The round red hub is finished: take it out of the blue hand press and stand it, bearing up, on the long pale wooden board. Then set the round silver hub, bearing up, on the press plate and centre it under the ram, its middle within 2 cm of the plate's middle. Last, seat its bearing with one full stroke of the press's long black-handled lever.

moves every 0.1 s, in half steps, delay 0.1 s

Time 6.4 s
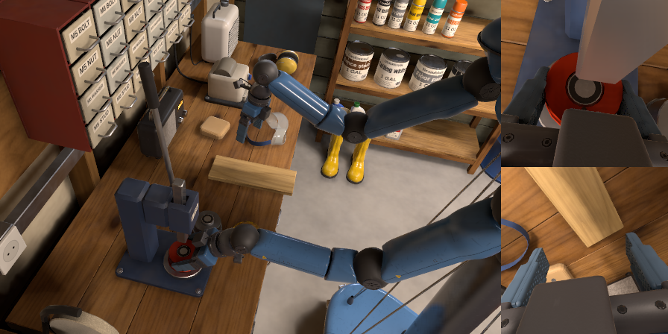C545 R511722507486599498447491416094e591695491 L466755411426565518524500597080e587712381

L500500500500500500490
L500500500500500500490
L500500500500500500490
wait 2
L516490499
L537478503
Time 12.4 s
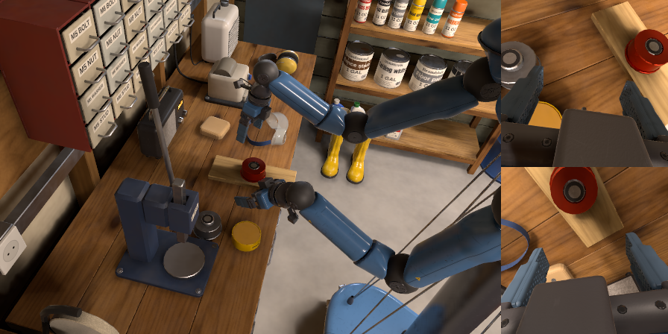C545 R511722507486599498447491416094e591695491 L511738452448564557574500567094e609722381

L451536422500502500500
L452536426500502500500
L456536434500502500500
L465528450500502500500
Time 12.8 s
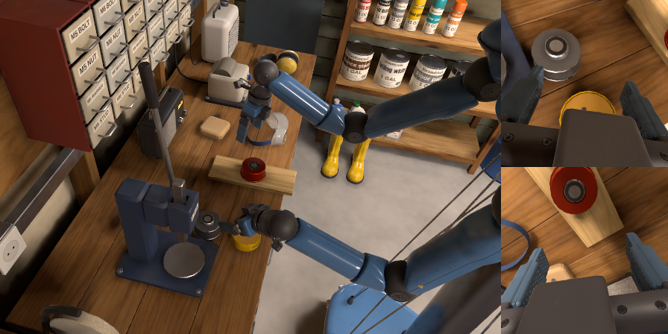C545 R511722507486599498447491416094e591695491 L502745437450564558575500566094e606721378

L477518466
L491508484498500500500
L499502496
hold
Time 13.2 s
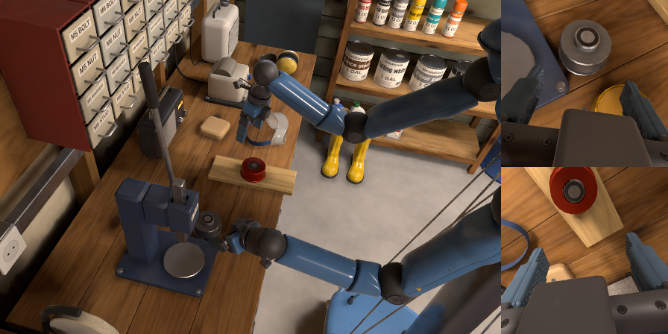C545 R511722507486599498447491416094e591695491 L496750429450564558576500565094e603720376

hold
L489508515500502500500
L473518530500504500500
L457528548500506500500
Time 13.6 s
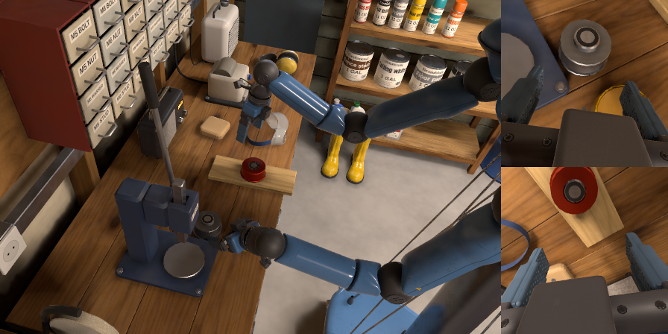C545 R511722507486599498447491416094e591695491 L494751431451564559577500564094e599719378

L447538562500506500500
L451538559500504500500
L463532546500502500460
L474524532500502500460
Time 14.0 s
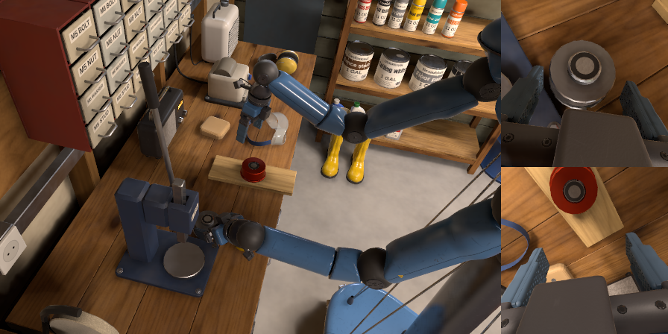C545 R511722508486599498447491416094e591695491 L485758442453564561579500561094e589713383

L486516519500500500460
L494506509
L501504504500500500490
L500504502500500500490
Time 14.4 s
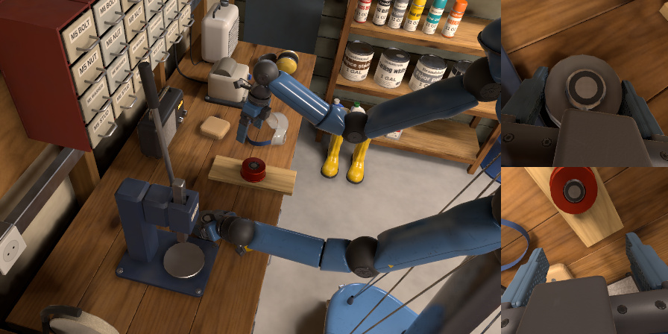C545 R511722507486599498447491416094e591695491 L481762446453564561579500561084e583708386

L500504502500500500490
hold
R500500500
hold
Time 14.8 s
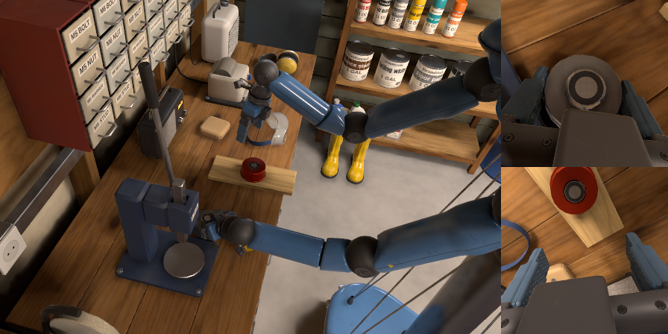C545 R512722507486599498447491416094e591695491 L481762447453564561579500561084e582708386

hold
hold
R500504492494508499500 L502482498
R501506484488516500500 L500462492500498498500
R501508475484522499500 L492444479500486500500
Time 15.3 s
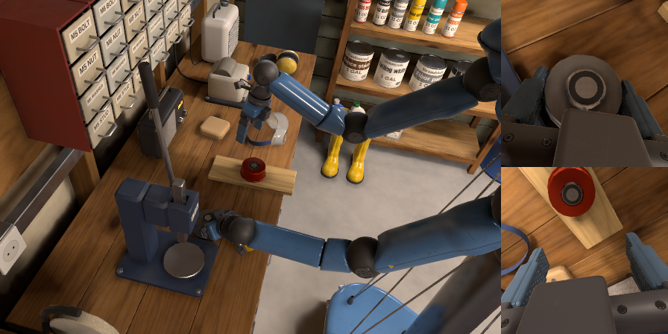C545 R511723506486599494442487420094e591695491 L481759446453565560579499562084e584709386

R504506469479526498500 L489442466498474498500
R505504466479528498500 L488454449498468498500
R506504468479528496500 L483470438500464500500
R506506468476528495500 L482488434500462500500
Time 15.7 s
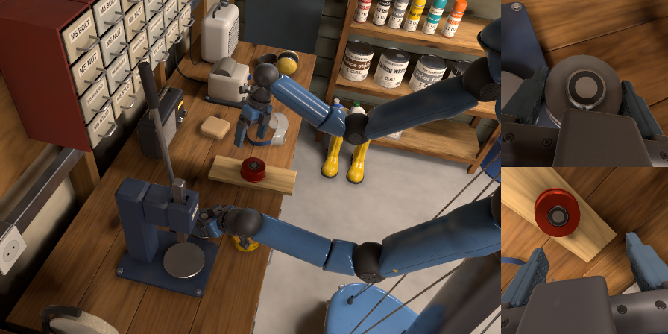C545 R512724500486598483428478434094e592696491 L478750438443566549565500576084e587712384

R504506469476528495500 L480496435500462500500
R504502469478528494500 L476500433500464502500
R506500470478528492500 L474500434501464504500
R508500470478526490500 L473500438501466504500
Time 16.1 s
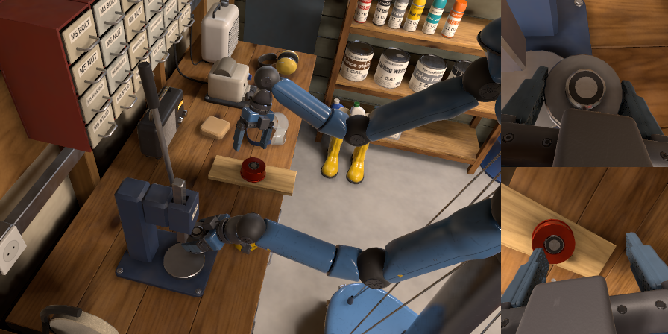C545 R512726493485594470415472456094e594698491 L473751423432566531541500591084e590714382

R508500470480526490500 L473502448501470504500
R505498474482522491500 L474502461501480504500
R504498481486516493500 L478502472
R504500491491508496500 L487500484
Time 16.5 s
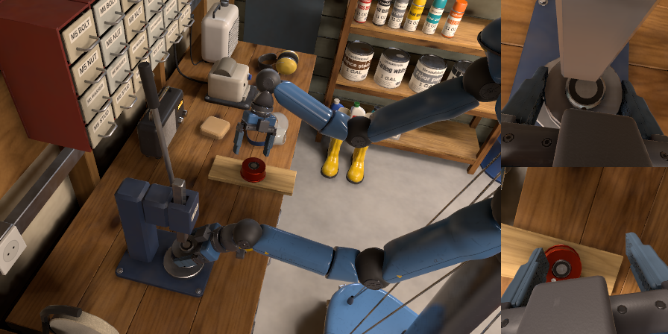C545 R513725487485590459407474476094e595699491 L467752412426564518524500597084e589713381

hold
R502498500500500500500
hold
hold
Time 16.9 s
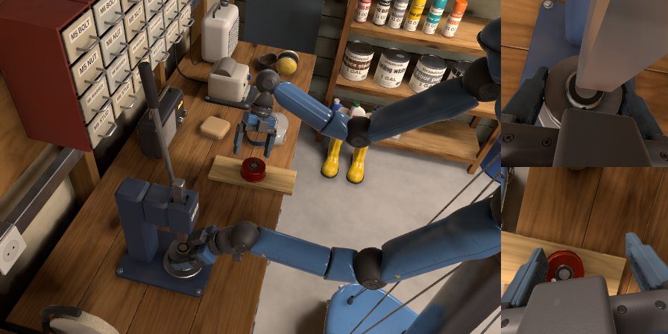C545 R514726486485589457406475479094e595699491 L466752411426564518524500597084e587712381

hold
R504498499
L504494501
L504494501
R502498502
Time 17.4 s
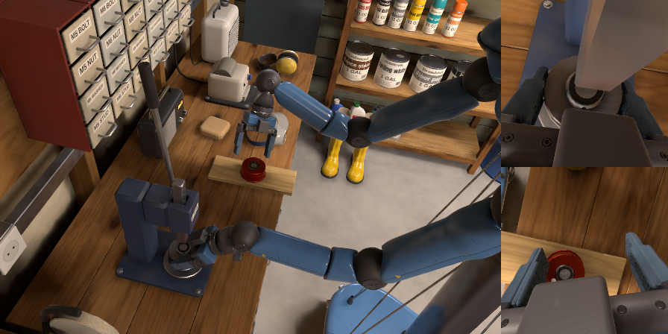C545 R514726486485589457406475479094e595699491 L466752411426564518524500597084e587712381

hold
hold
L502502498
L500508498
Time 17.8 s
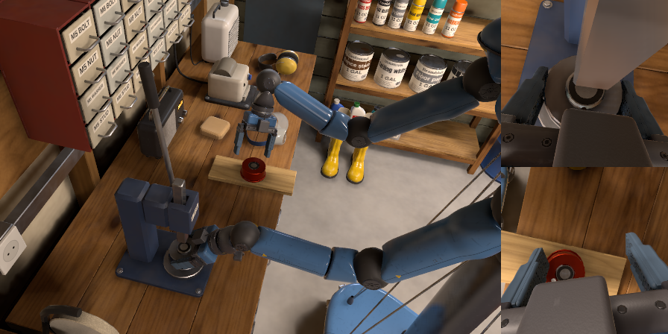C545 R514726486485589457406475479094e595699491 L466752411426564518524500597084e587712381

L500508500
L500508500500500500510
R502498500
hold
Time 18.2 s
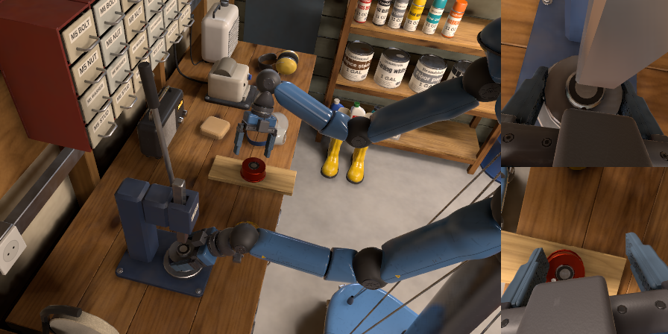C545 R514725486485589457406475479094e595699491 L465755411426564518524500597084e587712381

hold
hold
hold
hold
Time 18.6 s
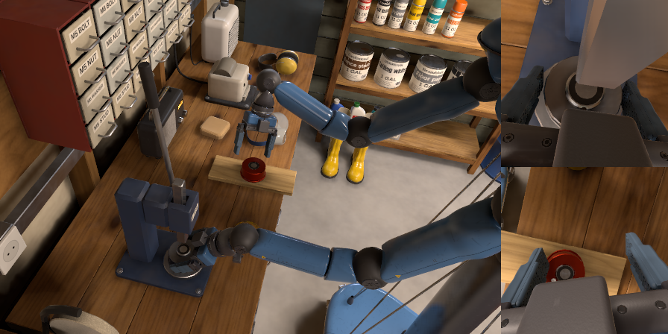C545 R514725486485589457406474479094e595699491 L466754411426564518524500597094e587712381

hold
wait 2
L502502500
hold
L500500500
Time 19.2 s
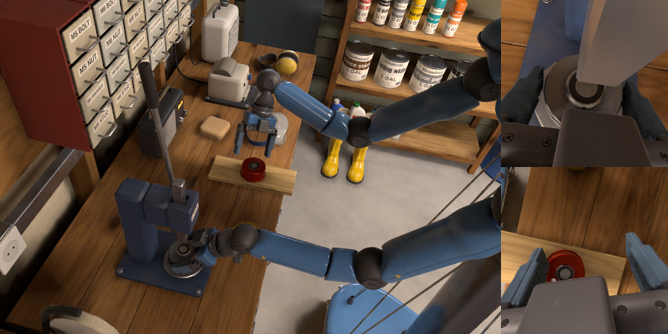C545 R514725486485589457406474479094e595699491 L466755411426564518524500597094e587712381

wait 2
L515484495
L533468491502498500500
L552448487510496500500
R502498498500502498500 L564428485522492499500
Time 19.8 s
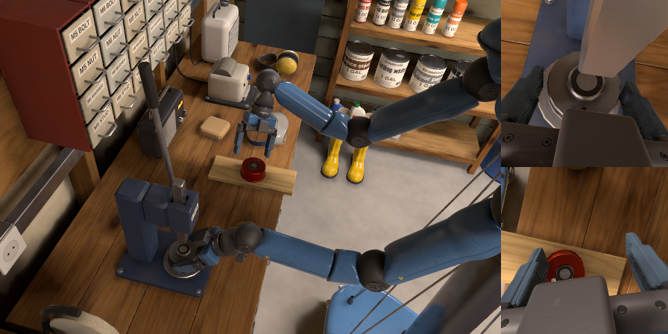C545 R514726486486589457406475479094e595699491 L469752410426564518523499597094e590714380

R504498491493506495500 L565416487538486496500
R505496483486514493500 L557410488554480495500
R507496474479524486500 L549406488560480492500
R509494463471534479500 L541404490561482489470
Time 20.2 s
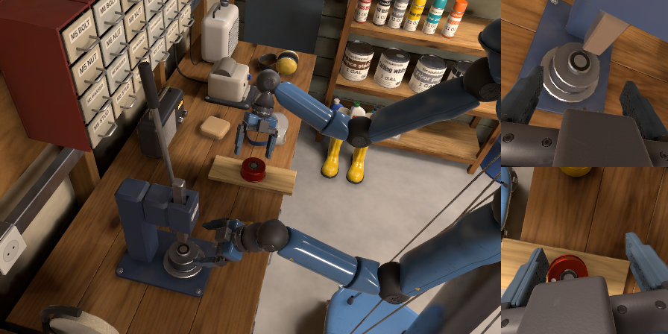C545 R515725484486587453404477485094e596699491 L483734407424559528513472595094e602720375

R512490459468538472500 L535398491563482487500
R516484458465538468500 L529396492562482485500
R518482460464536464500 L523394493562484483500
R516482460464534463500 L517392494561488481500
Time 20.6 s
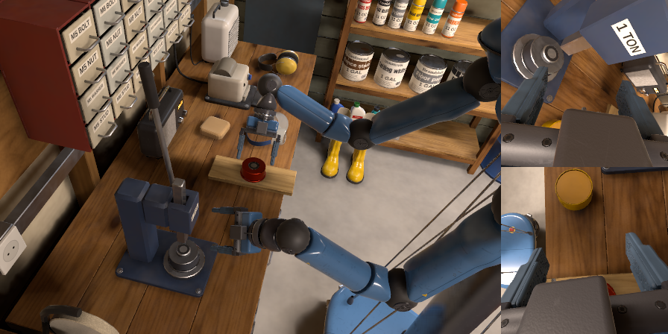C545 R518723474488575435402501519094e598702491 L491709405425549544494428569069e603721372

R517478462463532461500 L507390496561490477500
R517476466465530458500 L498392498558490476500
R518474468464528456500 L488392500558492476500
R518472470466526454500 L482392502558494474500
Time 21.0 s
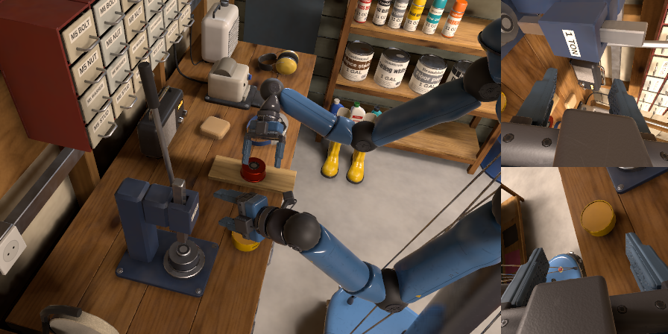C545 R521718467490561421412532536094e600704491 L493688404428539557478409535064e595718370

R519468474466522454500 L474394501558496472500
R522468477466518452500 L466398505557498470500
R523468481467516450500 L460400506557500468500
R521464483469514447500 L455402507554500466500
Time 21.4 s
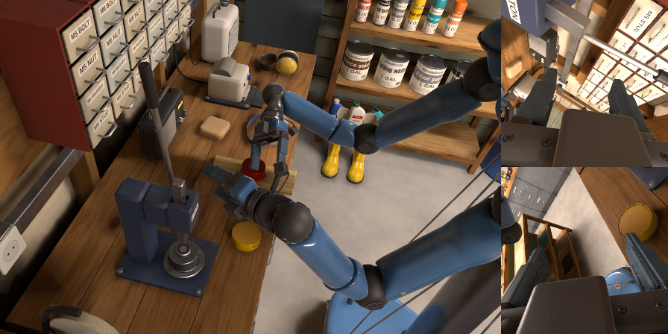C545 R525712461494541409437569536094e603706491 L487665405433527569457410493064e580709367

R521462485469512447500 L449404510554502464500
R522464489469508447500 L446408513554504462500
R523462493468504445500 L443410520552506463500
R524462495470502445500 L442414528549508461500
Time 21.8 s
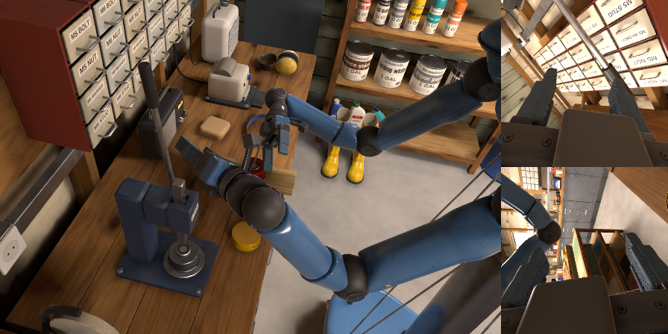C545 R530704458498520402474594520094e606708491 L476644407440514579434435461064e565695364

R522464498473498448500 L443422540549512459500
R520466500476496454500 L443428551547512460500
R515474503483496467500 L443436561544514458500
R511484504487498478500 L445446570543516461500
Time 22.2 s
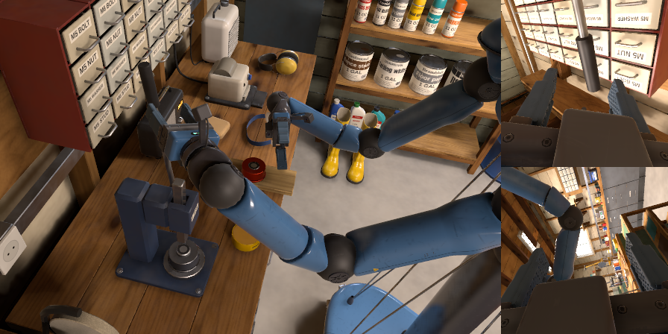C545 R535695457503498400516599499094e608710491 L461624417450498587415482451064e551673368

R504492501494498489500 L449462578531512471500
R502498500 L455474579519506482460
L468484564508502490460
L478494543502500498460
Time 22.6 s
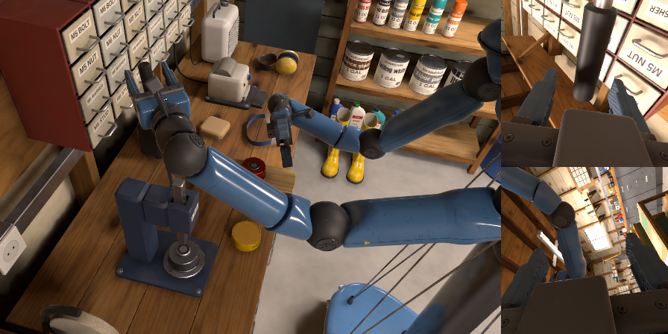C545 R536694458504494400523597495094e609710491 L451616433457489590410509458064e546659376

L490500520
hold
L502502498498500500460
L502500500498500500466
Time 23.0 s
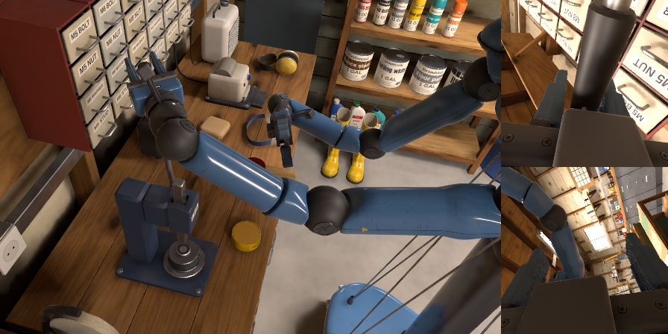C545 R536694458504494400523597495094e609710491 L449615437457489589410509457034e546656378

L502500500
hold
hold
L524498495499502506500
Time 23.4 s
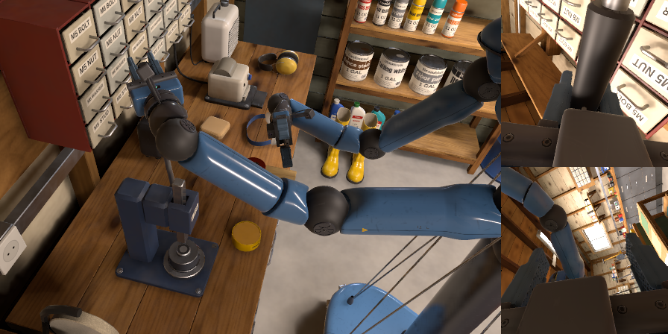C545 R536694458504494400523597495094e609710491 L449616437457490589410510457030e546656378

L549496490498506513500
L578496484498512521500
R502498500 L602500481495518527500
L614508479494520532500
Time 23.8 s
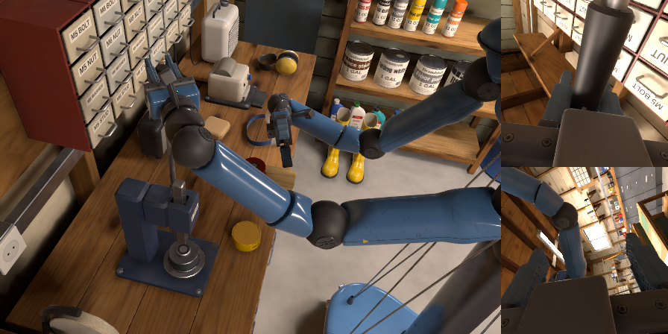C545 R536694458504494400523597495094e609710491 L461615435462485591408499461030e549666376

L614514479495518534500
L612524479493518534500
L610530479493518534500
L610540479489516535500
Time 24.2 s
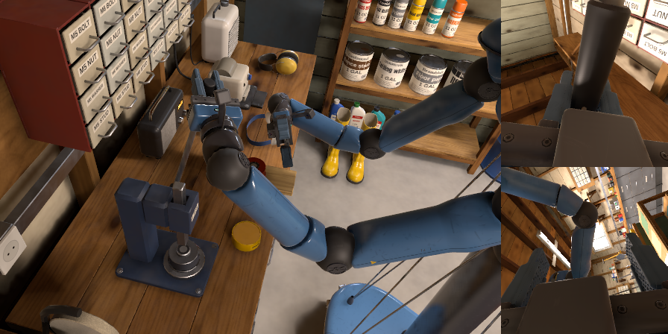C545 R536694458504494400523597495094e609710491 L485618430476480595407475471030e556682372

L608548480487516535500
L604556481485516536500
L598562482485516536500
L592568483485514538500
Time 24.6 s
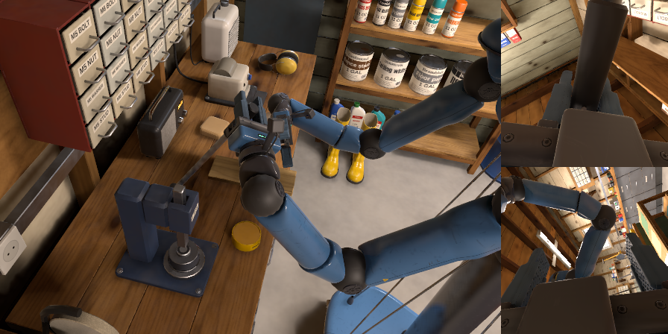C545 R536694458504494400523597495094e608710491 L508628425488482598415450481030e567697369

L589574484485512538500
L583580485483510538500
R500500498 L574586485483508538500
R498498480 L569588486483506538500
